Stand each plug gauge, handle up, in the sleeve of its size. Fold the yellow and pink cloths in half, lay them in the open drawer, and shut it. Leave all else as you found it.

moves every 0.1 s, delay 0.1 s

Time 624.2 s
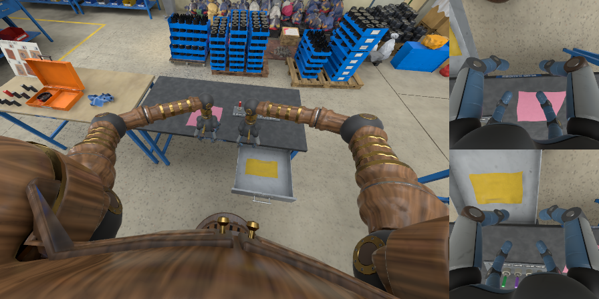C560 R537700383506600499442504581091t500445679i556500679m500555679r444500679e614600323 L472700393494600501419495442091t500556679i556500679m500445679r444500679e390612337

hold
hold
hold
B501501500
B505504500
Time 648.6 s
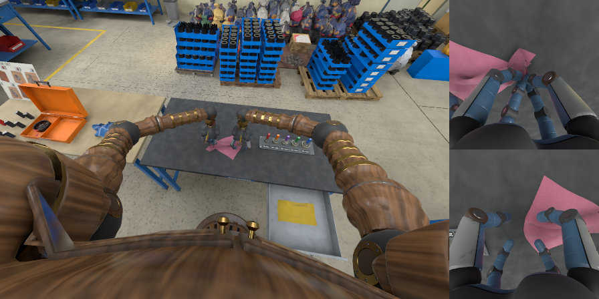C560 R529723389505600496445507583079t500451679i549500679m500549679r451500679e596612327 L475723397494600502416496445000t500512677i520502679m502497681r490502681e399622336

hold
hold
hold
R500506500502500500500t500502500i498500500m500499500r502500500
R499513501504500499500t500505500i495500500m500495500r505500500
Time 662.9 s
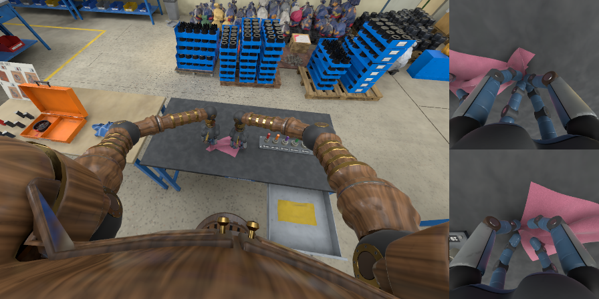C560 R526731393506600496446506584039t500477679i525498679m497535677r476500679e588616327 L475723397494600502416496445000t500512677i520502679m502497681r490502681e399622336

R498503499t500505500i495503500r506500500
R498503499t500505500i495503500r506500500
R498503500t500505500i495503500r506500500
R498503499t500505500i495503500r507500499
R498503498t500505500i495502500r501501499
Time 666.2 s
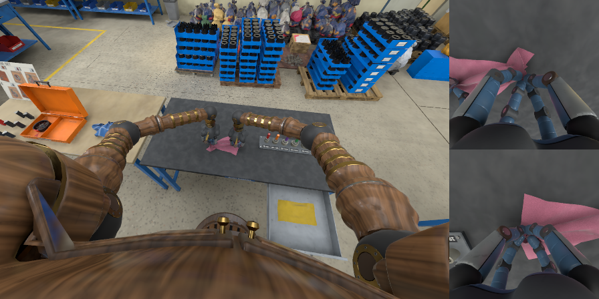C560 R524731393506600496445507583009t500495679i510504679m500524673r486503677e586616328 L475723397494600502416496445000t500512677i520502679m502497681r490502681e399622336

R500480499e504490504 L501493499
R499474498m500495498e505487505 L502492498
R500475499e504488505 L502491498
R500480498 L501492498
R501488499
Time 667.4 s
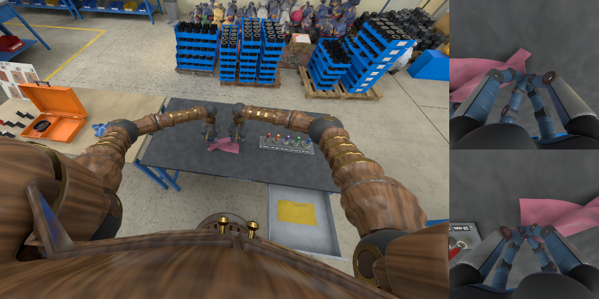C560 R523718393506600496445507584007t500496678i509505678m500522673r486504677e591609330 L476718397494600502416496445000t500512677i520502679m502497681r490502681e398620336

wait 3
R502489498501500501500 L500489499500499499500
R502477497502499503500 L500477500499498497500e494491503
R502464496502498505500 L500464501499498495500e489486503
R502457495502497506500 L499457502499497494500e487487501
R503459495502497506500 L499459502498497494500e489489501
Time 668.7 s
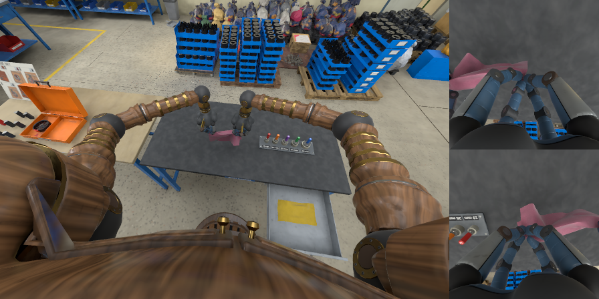C560 R524695391495600501441496581007t500496678i509505678m500522673r486504677e607600327 L475695398505600499419504441000t500512677i520502679m502497681r490502681e389612336

R501499499
hold
hold
hold
hold
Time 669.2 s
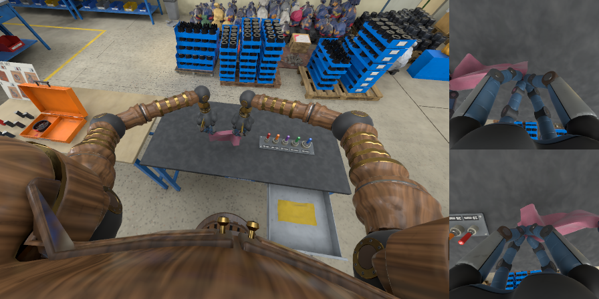C560 R524695391495600501441496581007t500496678i509505678m500522673r486504677e607600327 L475695398505600499419503441000t500512677i520502679m502497681r490502681e389612336

hold
hold
hold
hold
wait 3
B495496500
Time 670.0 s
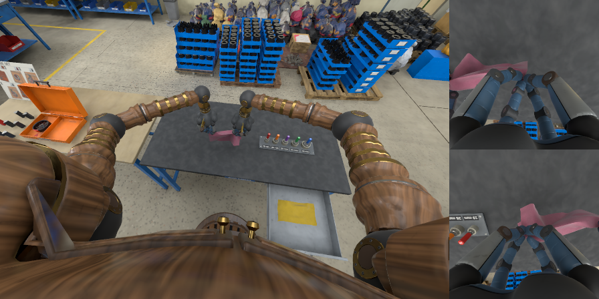C560 R524695391495600501441496581007t500496678i509505678m500522673r486504677e607600327 L475695398505600499419503441000t500512677i520502679m502497681r490502681e389612336

B488490500
B480483500
B473478499
B466472499
B461467499
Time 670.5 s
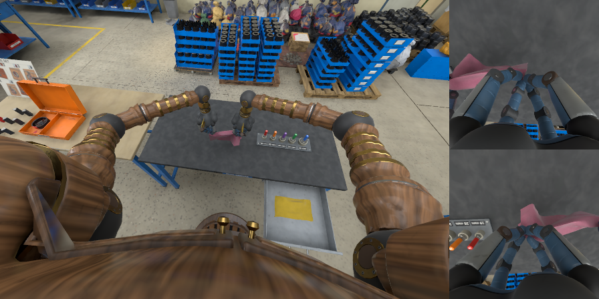C560 R524695390495600500441497581007t500496678i509505678m500522673r486504677e610600323 L476695397505600499419503441000t500512677i520502679m502497681r490502681e391612333

B456463499
B453461499
L500499499 B451459499
B450458499
B449458498
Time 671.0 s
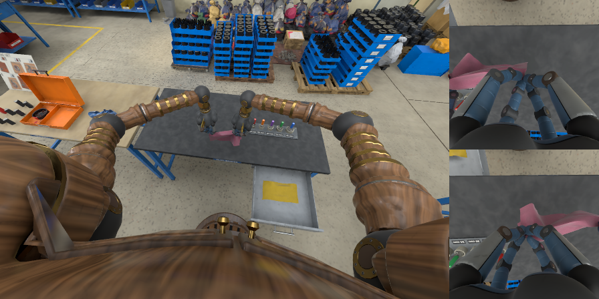C560 R524695390495600501441497581007t500496678i509505678m500522673r486504677e608600326 L475695398505600499419503441000t500512677i520502679m502497681r490502681e389612336

B450459498
B453461499
B457464499
B462469499
B468473499
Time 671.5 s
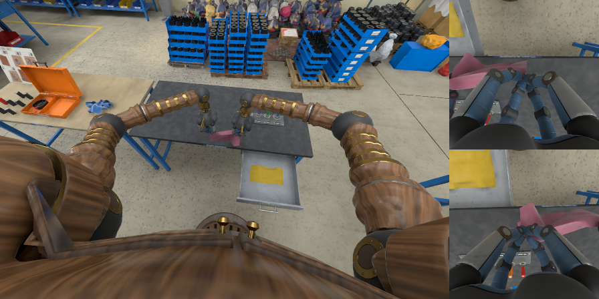C560 R524695391495600501441496581007t500496678i509505678m500522673r486504677e607600328 L475695399505600499419503441000t500512677i520502679m502497681r490502681e388612337

B474478499
B481485500
B489492500
hold
hold
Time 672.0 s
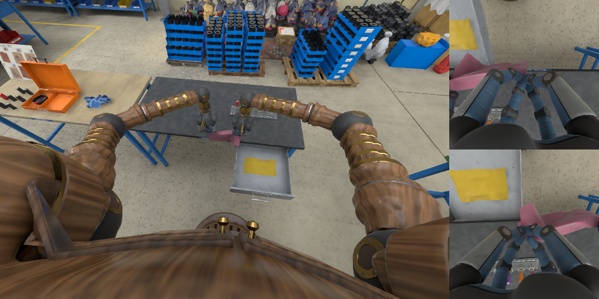C560 R523695392494600501441496581007t500496678i509505678m500522673r486504677e606600328 L475695399505600499419503441000t500512677i520502679m502497681r490502681e388612338

hold
hold
hold
hold
hold
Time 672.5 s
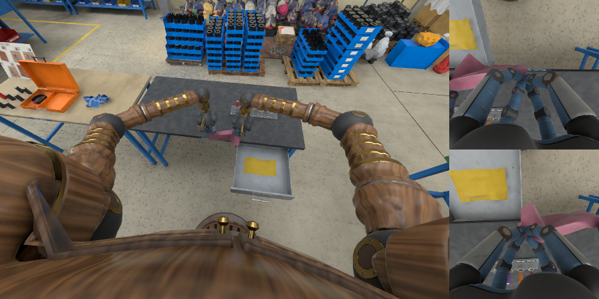C560 R524695391495600501441497581007t500496678i509505678m500522673r486504677e608600326 L475695398505600499419503441000t500512677i520502679m502497681r490502681e389612336

hold
hold
hold
hold
hold
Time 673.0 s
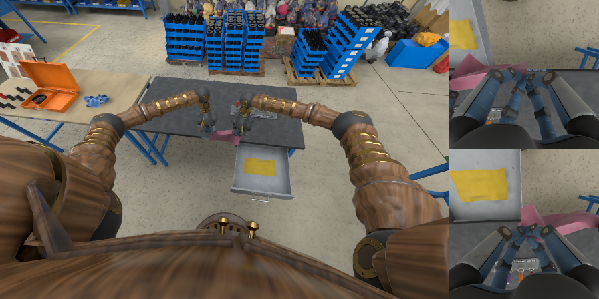C560 R524695391495600501441497581007t500496678i509505678m500522673r486504677e607600327 L475695398505600499419503441000t500512677i520502679m502497681r490502681e389612336

hold
hold
hold
hold
R502499497 L501499497
R506501486 L506500486
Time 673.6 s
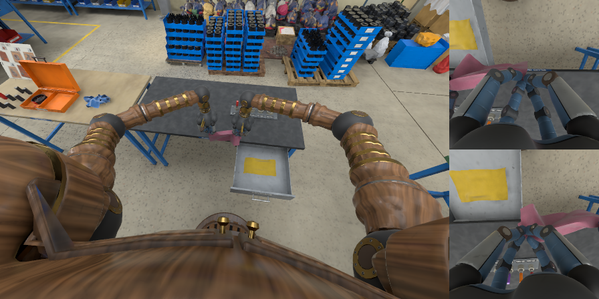C560 R524695391495600501441496581007t500496678i509505678m500522673r486504677e607600327 L475695398505600499419503441000t500512677i520502679m502497681r490502681e389612336

R511503473 L511502473
R516504461e526505483 L516504461
R520504455e530504480 L519505454
R521505452e530506477 L521506452
R520506452e529507475 L520506453
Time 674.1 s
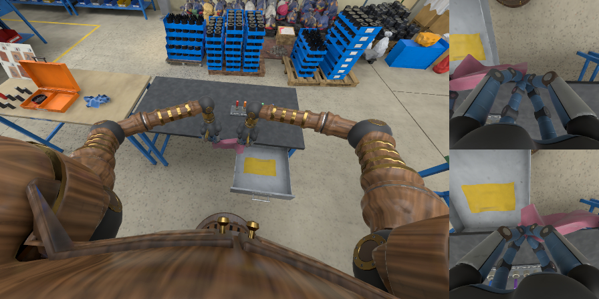C560 R531697373495600502441496581007t500496678i509505678m500522673r486504677e619602319 L482697380505600499419504441000t500512677i520502679m502497681r490502681e387617332

R520507453499499500500e527506475 L520506452
R520507452e526505474 L520506452
R520506452e525504473 L520506452
R520506452e524503473 L519506452
R520507452e523502472 L520506451500499500500
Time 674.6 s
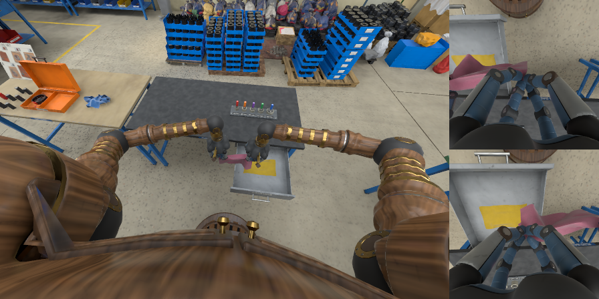C560 R542701347494600502441495580007t500496678i509505678m500522673r486504677e636605303 L493701354505600499420504441000t500512677i520502679m502497681r490502681e389625328

R520506452e522501471 L520506452
R520506452e522499470 L519506452
R519506452 L519506452
R519506452 L519506452
R520507453 L519507452e520516495
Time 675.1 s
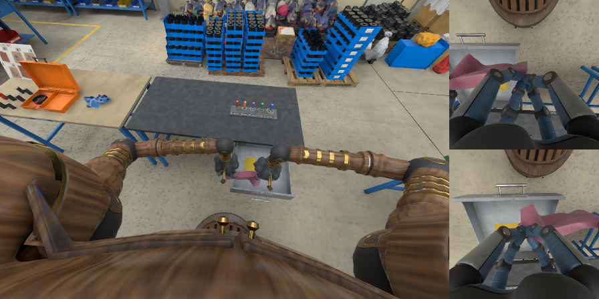C560 R553705320494600501441496580007t500496678i509505678m500522673r486504677e649605286 L504705328505600500420504440000t500512677i520502679m502497681r490502681e395634324

R521509454 L521509453e523517495
R523511456499499499500 L523511455e527519493
R526516460 L526516460e530521491
R529521465 L529522465e532521490
R532526470500500500500 L531526470
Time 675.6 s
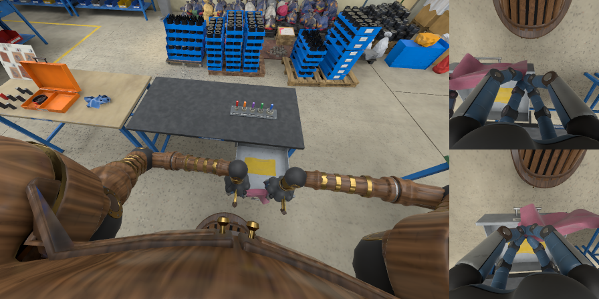C560 R567712297495600501440496580007t500496678i509505678m500522673r486504677e660603265 L517712304505600500420504440000t500512677i520502679m502497681r490502681e409645321

R533529478 L532529478
R530531494 L531531494
R526529513 L527530512
R518524531 L517524532
R510518543 L509519545
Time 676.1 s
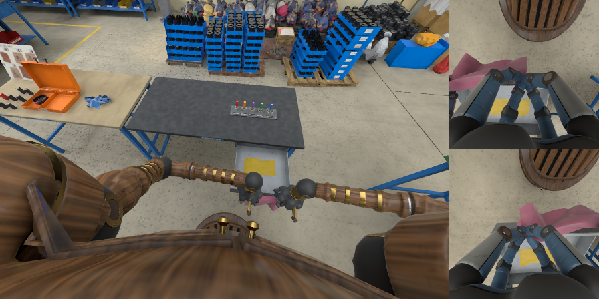C560 R583729295495600501440496580007t500496678i509505678m500522673r486504677e663601253 L534729301504600499420502440000t500512677i520502679m502497681r490502681e427654316

R505518546 L505519549e504492512
R504522545e487517523 L505521547e506493511
R505526541e485527512 L505526544e509495508
R506530538e483526514 L504530541e511496506
R505532537 L504532540e514497505
